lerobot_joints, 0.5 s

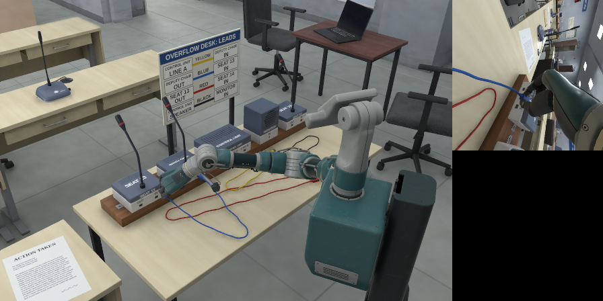R joints 49 43 -47 89 -123 49 132, 684 -182 113, 57 -23 -79, 38 93 0, 1, tips 18 35 123, 18 57 125, 6 45 63, -10 43 56, -22 42 51. Torso joints 651. Base. Camera -28 891 1128, 34 -77 -55, -91 -41 0
{"j1.pos": 48.5, "j2.pos": 43.1, "j3.pos": -46.5, "j4.pos": 89.0, "j5.pos": -123.2, "j6.pos": 49.2, "j7.pos": 131.6, "grip.pos": 1, "thumb_x.pos": 18.2, "thumb_y.pos": 35.0, "thumb_z.pos": 123.3, "index_x.pos": 17.5, "index_y.pos": 56.6, "index_z.pos": 125.1, "middle_x.pos": 6.1, "middle_y.pos": 44.7, "middle_z.pos": 63.0, "ring_x.pos": -10.3, "ring_y.pos": 42.9, "ring_z.pos": 56.1, "little_x.pos": -22.0, "little_y.pos": 42.0, "little_z.pos": 50.7, "t1.pos": 651.0, "forward.pos": 0.0, "left.pos": 0.0, "turn_left.pos": 0.0}

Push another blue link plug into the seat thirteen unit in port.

{"j1.pos": 48.5, "j2.pos": 43.1, "j3.pos": -46.6, "j4.pos": 89.0, "j5.pos": -123.3, "j6.pos": 49.2, "j7.pos": 131.7, "grip.pos": 0, "thumb_x.pos": 19.7, "thumb_y.pos": 56.8, "thumb_z.pos": 114.4, "index_x.pos": 20.9, "index_y.pos": 33.6, "index_z.pos": 114.2, "middle_x.pos": 6.0, "middle_y.pos": 44.2, "middle_z.pos": 63.3, "ring_x.pos": -10.6, "ring_y.pos": 42.7, "ring_z.pos": 56.0, "little_x.pos": -21.5, "little_y.pos": 42.0, "little_z.pos": 50.6, "t1.pos": 651.0, "forward.pos": 0.1, "left.pos": -0.1, "turn_left.pos": 0.0}
